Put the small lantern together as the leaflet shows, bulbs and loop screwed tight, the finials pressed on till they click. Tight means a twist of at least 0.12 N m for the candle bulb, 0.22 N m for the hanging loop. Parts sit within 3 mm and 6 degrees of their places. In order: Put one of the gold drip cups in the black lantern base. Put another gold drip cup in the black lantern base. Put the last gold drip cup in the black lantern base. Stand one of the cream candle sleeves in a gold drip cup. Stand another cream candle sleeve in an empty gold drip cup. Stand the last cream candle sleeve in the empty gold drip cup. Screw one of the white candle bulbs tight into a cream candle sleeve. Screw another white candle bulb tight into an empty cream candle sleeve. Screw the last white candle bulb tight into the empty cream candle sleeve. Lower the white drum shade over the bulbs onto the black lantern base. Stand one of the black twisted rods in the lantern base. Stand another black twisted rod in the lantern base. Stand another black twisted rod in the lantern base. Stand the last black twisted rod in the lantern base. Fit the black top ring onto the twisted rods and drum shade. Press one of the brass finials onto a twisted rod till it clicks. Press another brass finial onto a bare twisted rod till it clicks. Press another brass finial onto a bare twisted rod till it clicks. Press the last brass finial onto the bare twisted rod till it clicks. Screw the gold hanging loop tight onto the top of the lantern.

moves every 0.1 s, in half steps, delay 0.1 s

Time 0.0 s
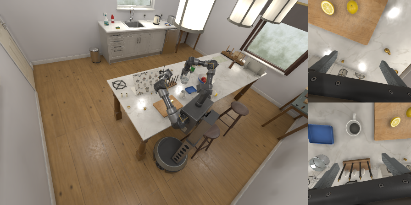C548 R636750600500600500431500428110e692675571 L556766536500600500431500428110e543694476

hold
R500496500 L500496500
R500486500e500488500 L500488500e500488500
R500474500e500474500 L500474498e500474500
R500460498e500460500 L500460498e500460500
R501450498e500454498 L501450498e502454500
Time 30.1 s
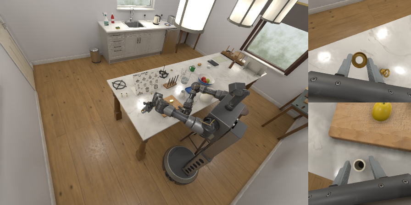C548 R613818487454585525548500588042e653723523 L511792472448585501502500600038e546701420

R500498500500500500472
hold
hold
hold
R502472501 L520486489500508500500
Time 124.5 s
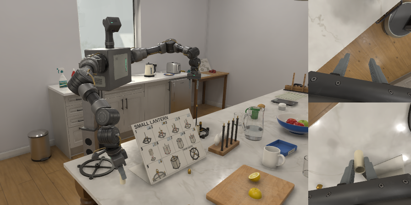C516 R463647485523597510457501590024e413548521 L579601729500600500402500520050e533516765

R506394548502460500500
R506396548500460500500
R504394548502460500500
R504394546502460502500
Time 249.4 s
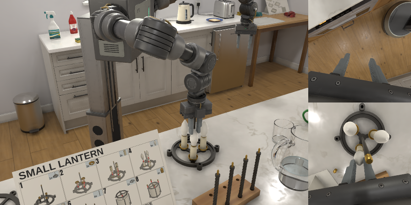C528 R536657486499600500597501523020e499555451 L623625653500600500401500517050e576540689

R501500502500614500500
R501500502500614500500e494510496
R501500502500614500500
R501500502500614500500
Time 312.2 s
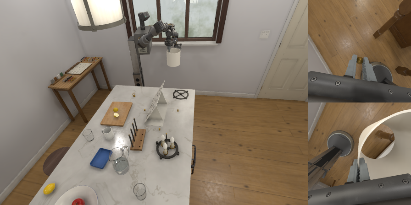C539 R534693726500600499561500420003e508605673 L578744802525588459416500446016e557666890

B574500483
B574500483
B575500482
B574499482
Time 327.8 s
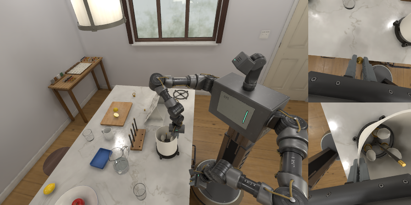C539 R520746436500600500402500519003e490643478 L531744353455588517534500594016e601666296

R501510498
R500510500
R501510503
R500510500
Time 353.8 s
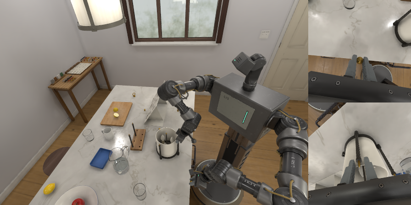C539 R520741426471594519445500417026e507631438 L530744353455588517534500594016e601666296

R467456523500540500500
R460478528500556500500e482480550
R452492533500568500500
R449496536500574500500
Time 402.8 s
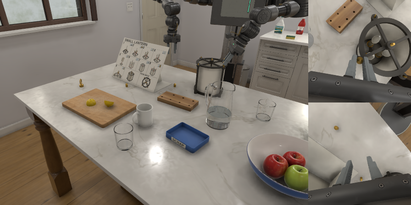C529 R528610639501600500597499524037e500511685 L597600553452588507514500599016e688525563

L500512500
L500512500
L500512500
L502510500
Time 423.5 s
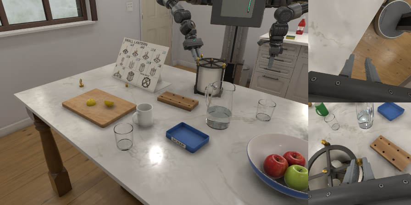C529 R562598564525573437407500463016e515517655 L672610568501600500539500592028e726516563

R502508492
R502508496
R502508498
R502510500
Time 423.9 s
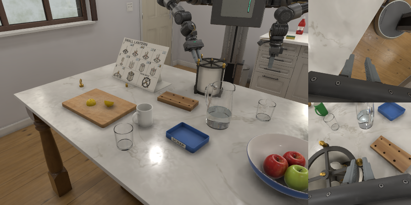C529 R563600562525573437407500463016e516519653 L672610568501600500539500592028e726516563

R500510500
R500512500
R500512500
R500512502
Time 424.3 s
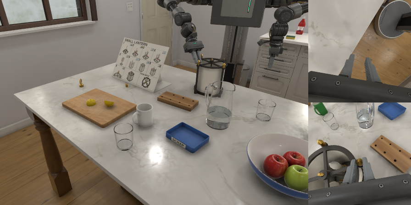C529 R563602562525573437407500463016e516520653 L672610568501600500539500592028e726516563

R500514502
R500518502
R498520502
R498520502
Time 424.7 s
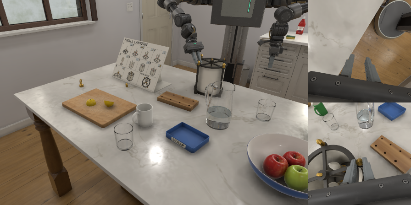C529 R563602562525572435407500463016e516521653 L672610569501600500539500592028e726516563

hold
hold
R500514502
R500510502504500500512
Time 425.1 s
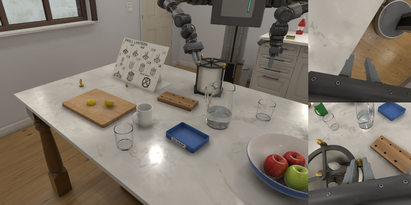C529 R563602562525572435407500463016e516522653 L672610569501600500539500592028e726516563

hold
hold
R500506502
R504502504 L500496500
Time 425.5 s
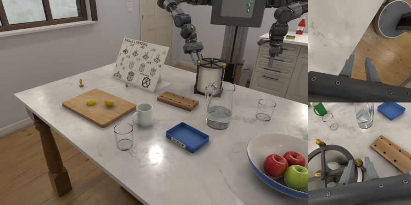C529 R563603562525572436407500464028e516522653 L672610568501600500539500592028e726516563

R504480504 L502474500
R506456502504500500500 L502448500e504452506
R514438506508508500500e508444494 L500418500e502418512
R528446516514518498500e520440482 L500400502e504402518
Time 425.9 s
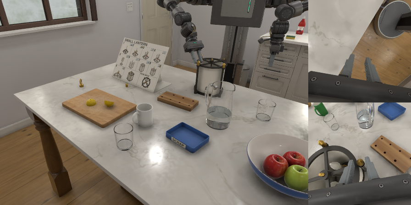C529 R563599562525573437407501463028e516519653 L672605568501600500539500592028e727512563

R544462524524530496500 L500392504e510408522
R556482529532542494500 L502400502e508412526
R570492531538550494500 L502418500e506424526
R576496535542554494500 L502440498
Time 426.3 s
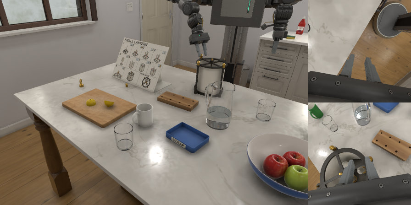C529 R570591566517581444402507481028e522508648 L672585569501600499539500592028e728494568

R580494539544554494500 L502468500
R578494541542554494500
R580492543542554492500
R578492543542554492500
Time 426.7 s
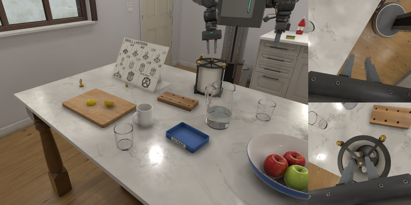C529 R585590574504593464403512520028e539501635 L673577569501600500539500592028e729487570

R572492539538550494500
R566494535534544494500
R556496529528536496500e560498477
R542496522522528496500e548492484
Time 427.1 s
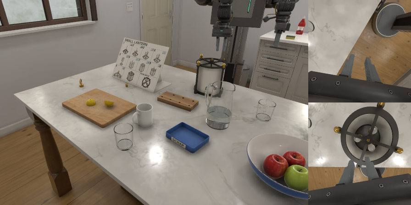C529 R600588581500599489416506554028e555500626 L673577569501600500539500592028e729487570

R530496516516518498500e534486492
R518496510510512498500e522488496
R510498506506506498500e514492498
hold
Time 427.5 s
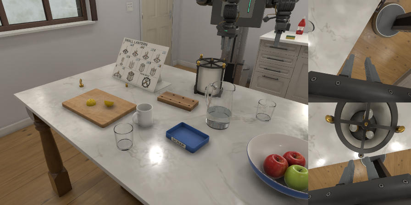C529 R606588584501600500425501566028e563498624 L673577569501600500539500592028e729487570

hold
hold
hold
B499500496
B496500488
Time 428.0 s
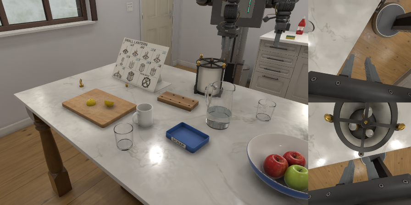C529 R607588585502600501426500567028e564498624 L672577569501600500539500592028e729487570

B493500478
R498500504 L498498502 B490500469
B488500460
R496498504 L496498504 B485501451
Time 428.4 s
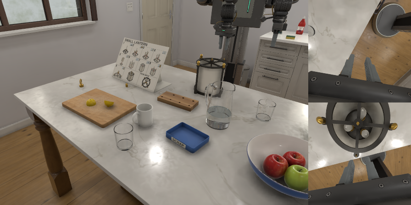C529 R603588589502600502429500570028e561498631 L667577570501600500544500590028e724487569

B483501443
R498500502 B480501436
B478502430
L500498502 B476502423
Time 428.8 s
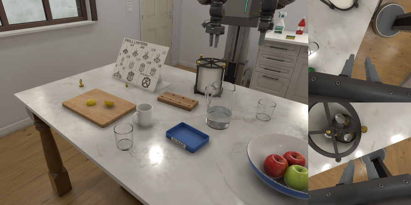C529 R590588604502600501440500580028e555498652 L651577576501600500556499583028e707487567

R500498504 B475502419
B474503415
R500498502500502500500 B473503412
B472503410
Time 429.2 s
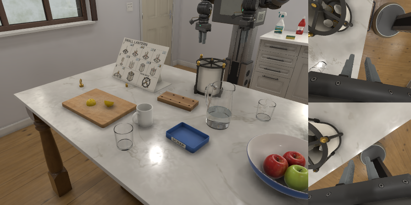C529 R576588630502600501459500591028e552498684 L630577589501600500573500569028e682487568

B472503411
L502500502 B471503410
B472503413
B472503415
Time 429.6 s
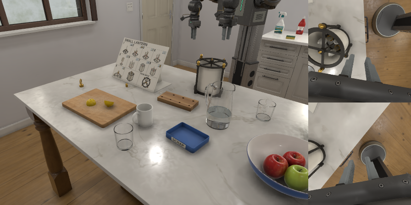C529 R567588663503600500484500599028e558498720 L609577609501600499588499548028e654487576

R500500500 B473503417
B474503422
B477503428
B477503433
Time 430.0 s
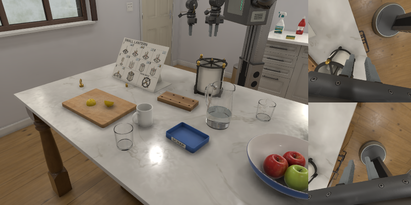C529 R567588695503600499508501600028e572498753 L594577633501600499597500526028e631487590

L502500498 B479502440
B482502448
R502500496 L502500496 B485502453
R500500496 L500500496 B487502460
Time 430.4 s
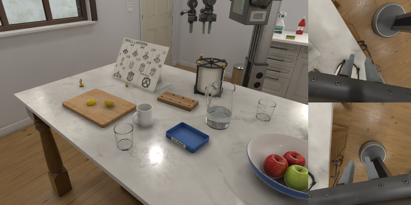C529 R572588719502600499526501597028e587498775 L588577653501600499600500507028e615487604

B489502468
R498500498 B492501477
L500500498 B495501486
R500500496500498500500 L500500496 B498501493
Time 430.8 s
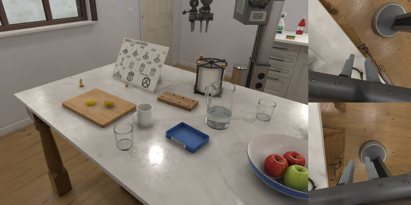C529 R577588731502600499536501593028e598498786 L586577664500600499600500497028e608487612

B503501494
B511501489
B519501481
B527500471
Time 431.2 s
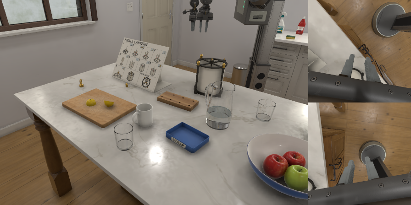C529 R577587732502600499536501593028e597498787 L585577665500600499600500496028e606487613

B534500461
B541499455
L496500506 B548498449
R498500504 B553497443
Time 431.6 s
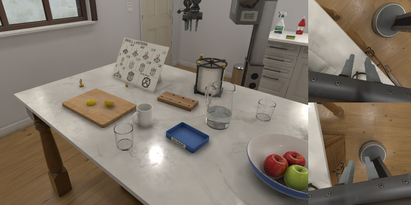C529 R563588744502600499544500590028e589498797 L566577677500600499599500488028e583487623

B558497440
B563496437
B567495434
R500502504500502500500 B569495432
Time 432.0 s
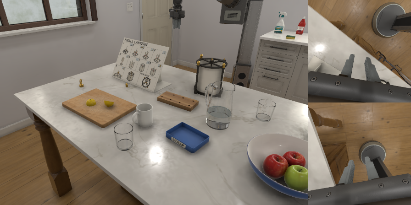C529 R544588769502600498557500582028e578498818 L536577702500600499596500472028e545487647

B570495435
B570495434
B569495435
B568495437
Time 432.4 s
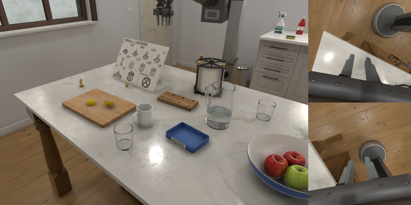C529 R526588804501600498573500569028e569498845 L505577740500600499589499454028e503487683

B566495441
B562495445
B558496450
B553496455
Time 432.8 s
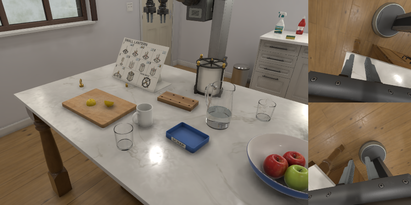C529 R516588839501600498584500554028e565498871 L483577780500600499579499439028e471487725

B547497460
B540497466
R502498496 B533498474
B525498480
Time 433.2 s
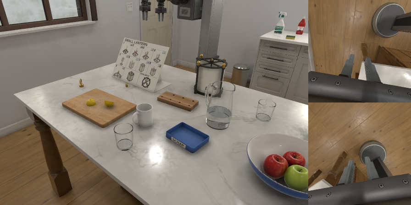C529 R512588866501600497590500543028e565498891 L472577811500600499571499429028e453487757

L502498494 B517499487
R502496492502498500500 L502498490 B509499493
B505499500
B509499506
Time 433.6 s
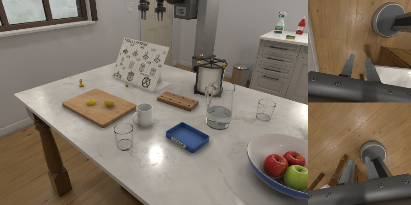C529 R510588875501600497592500540028e564498898 L468577822500600499568499426028e447487769

B519499514
B529499524
B538500534
R490506508 L490506508 B547501544
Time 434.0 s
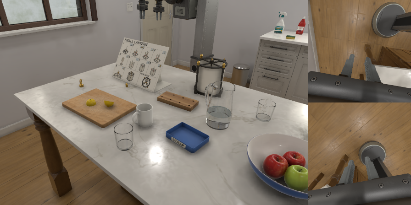C529 R505587877500600499591500542028e557498902 L464576822499600499569500428028e443487771

B554502550
B559503553
L498500494 B562503555
R500500498 L500500498500498500500 B565504557
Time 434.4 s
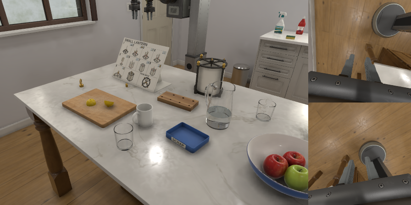C529 R478588882501600498585500553028e528498913 L444577824500600499577500437028e430487769

B567504558
B567505556
B564504552
B561504549
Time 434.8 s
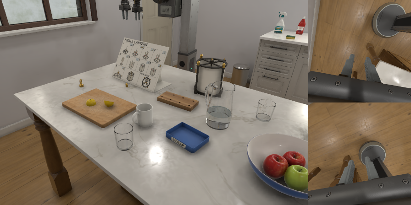C529 R445588883501600498576500565028e489498920 L421577820500600499587500450028e415487763

B555504544
B550503539
B542503530
L504498502 B532502523
